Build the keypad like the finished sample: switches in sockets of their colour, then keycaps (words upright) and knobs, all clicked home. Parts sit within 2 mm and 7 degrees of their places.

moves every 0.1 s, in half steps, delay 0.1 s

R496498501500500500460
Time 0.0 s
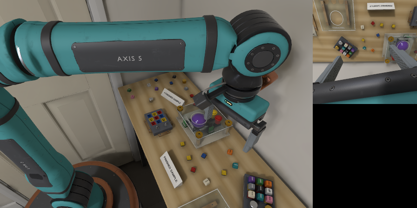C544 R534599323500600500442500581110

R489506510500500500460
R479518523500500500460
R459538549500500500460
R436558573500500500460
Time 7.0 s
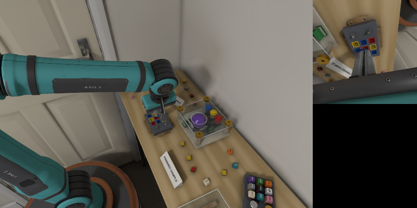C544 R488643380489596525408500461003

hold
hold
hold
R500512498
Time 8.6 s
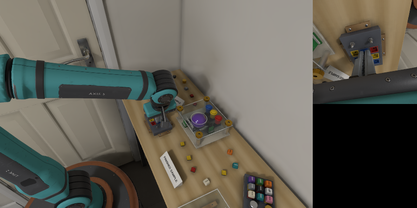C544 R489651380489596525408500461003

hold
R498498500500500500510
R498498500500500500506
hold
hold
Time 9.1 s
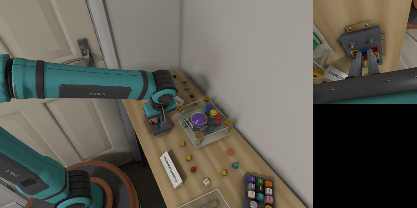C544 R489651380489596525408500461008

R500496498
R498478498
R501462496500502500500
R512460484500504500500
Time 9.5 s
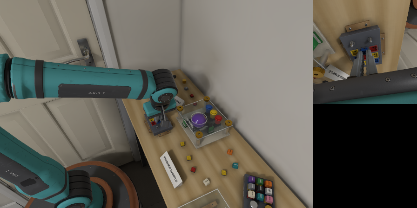C544 R489649380489596525408500461007

R529470463500508500500
R551480435500514500500
R569484412500522500500
R581496398500526500500
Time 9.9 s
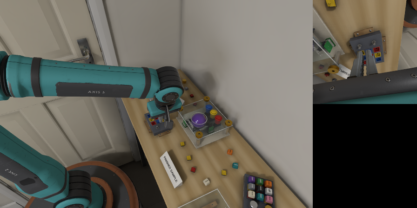C544 R495644372491596526406500466007

R581508398500528500500
R568518415500522500500
R549520438498514498500
R525514466498508498500
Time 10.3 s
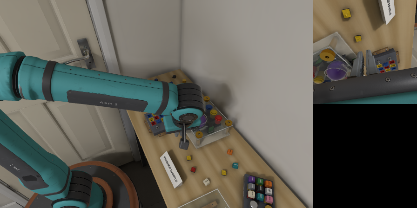C544 R509646356494596528402500481007

R510506484
hold
hold
hold
R499518504
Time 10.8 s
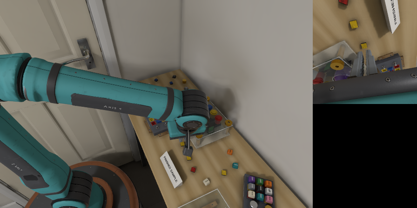C544 R511647353496596527401500483007

R497538509500498500500
R497544509
R499534504
R498516500
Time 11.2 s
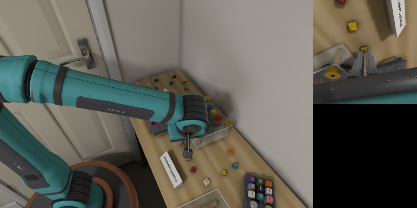C544 R511653354495596527402500483007

hold
hold
R498500500500500500493
hold
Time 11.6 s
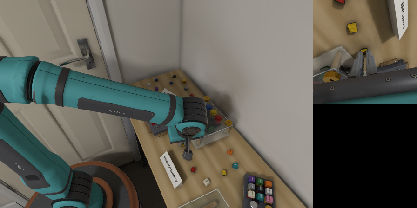C544 R511655354495596527402500483007

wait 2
R498498498
R498484500
R496470503
R490454514500496500500
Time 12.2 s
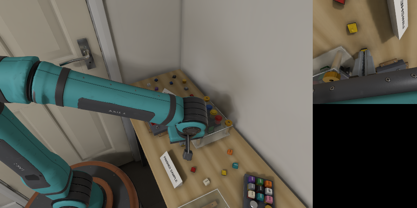C544 R511654354495596527402500483003

R478450530500492500500
R462446558500486500500
R446448585500480500500
R437464605502474500500
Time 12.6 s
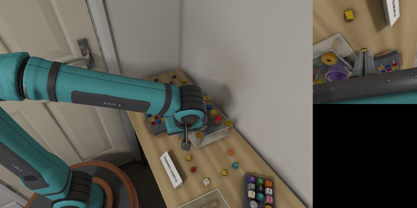C544 R508646359494596527402500479003

R434488609502474500500
R442508596502478500500
R454516572502486502500
R472518541502492502500
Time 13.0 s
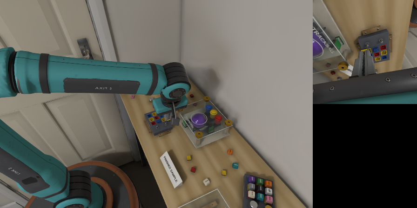C544 R497643377491596525407500464003

R489516518
hold
hold
hold
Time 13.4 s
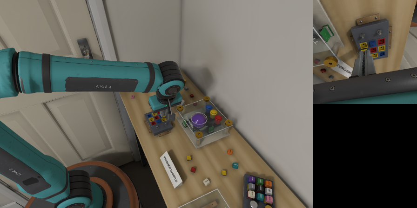C544 R494646382489596525408500461003

R498510498
R498522500
R498526500
R498522500
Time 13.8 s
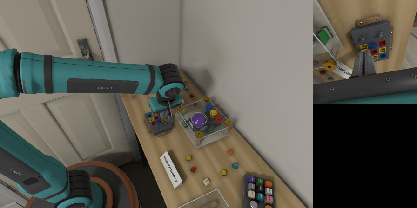C544 R494648382489596525408500461003

R498518498
R500520498
R498526500
R498526500
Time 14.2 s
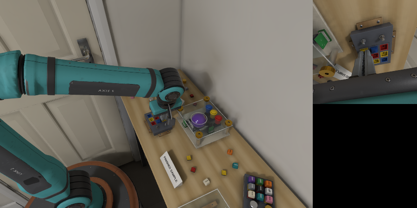C544 R494651382489596526408500461003

R498514500
R498502500
R498498500
hold
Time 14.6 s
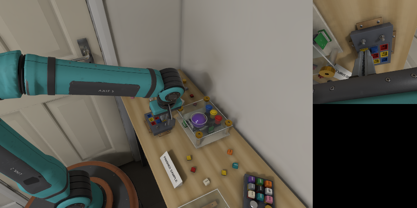C544 R494651382489596526408500461003

hold
R498498500500500500510
R498498500500500500506
R498494500
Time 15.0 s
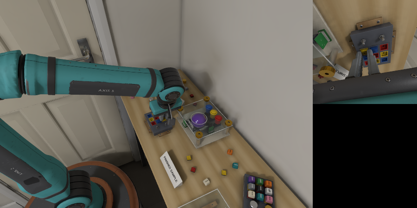C544 R494651382489596525408500461013

R498478500
R500464502
R506458511498496498500
R514466524491488495500
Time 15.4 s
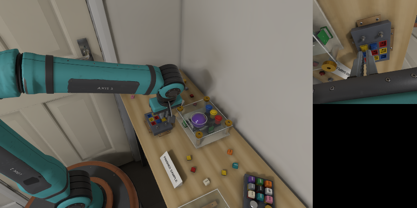C544 R494647383489596525408500461007

R538476549478474489500
R565484567467458481500
R589492579459446472500
R600502582458440466500
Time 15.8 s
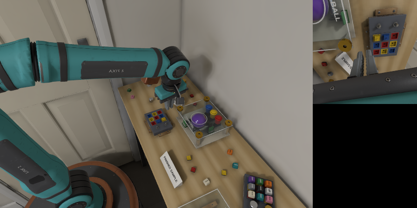C544 R502643392494599509417500445007

R601508577462440463500
R598512568466444463500
R577510551477458471500
R554506534487474480500
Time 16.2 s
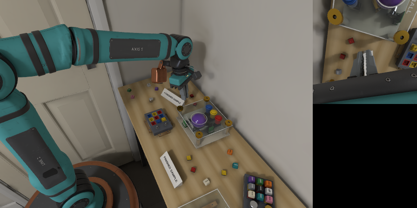C544 R520645405517598488442500419007

R527502516
hold
hold
hold
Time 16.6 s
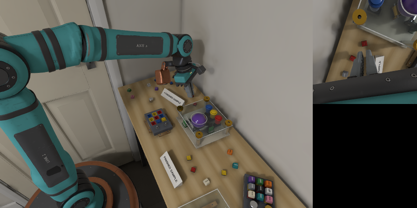C544 R525646409523596486448500414007

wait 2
R505514495
R513530490
R518542485500502500500
R518540485
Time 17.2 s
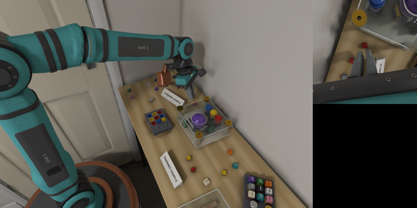C544 R527649408523596486448500414007

R513532490
R505520495
R500508498
hold
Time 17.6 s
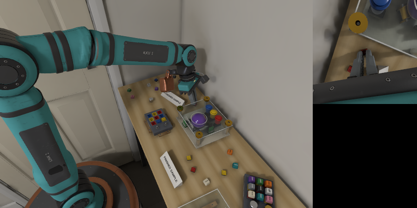C544 R529655406523596486448500415007

hold
hold
hold
R500500498500502500493
hold
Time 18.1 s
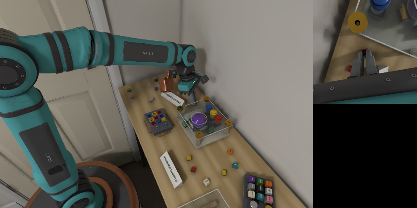C544 R529655406523596486448500415007

hold
hold
R498492498
R498478498
R491466497
